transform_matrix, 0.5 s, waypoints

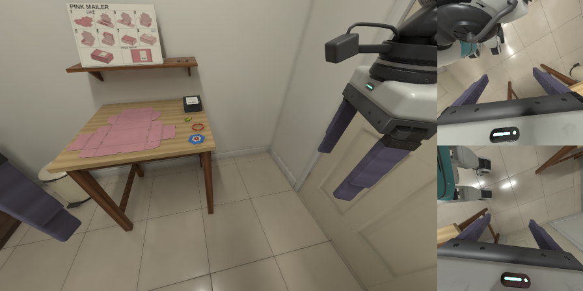R 389 -171 267, 0 0 -100, 100 -10 0, 110. L 196 285 290, 0 0 -100, 0 100 0, 128. Base. Head 10 40. Camera 155 16 486, 76 14 -64, 18 -98 0
right matrix: 0.095 0.995 -0.004 0.389 0.995 -0.095 0.004 -0.171 0.003 -0.004 -1.000 0.267; gripper: 0.110
left matrix: -1.000 0.000 -0.003 0.196 0.000 1.000 0.000 0.285 0.003 0.000 -1.000 0.290; gripper: 0.128
base: 0.000 0.000 0.000
head: 0.180 0.695

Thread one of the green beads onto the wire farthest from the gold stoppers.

right matrix: 0.095 0.995 -0.004 0.389 0.995 -0.095 0.003 -0.171 0.002 -0.004 -1.000 0.267
left matrix: -1.000 0.000 0.000 0.196 0.000 1.000 0.000 0.285 0.000 0.000 -1.000 0.290
base: 0.097 -0.013 -0.278
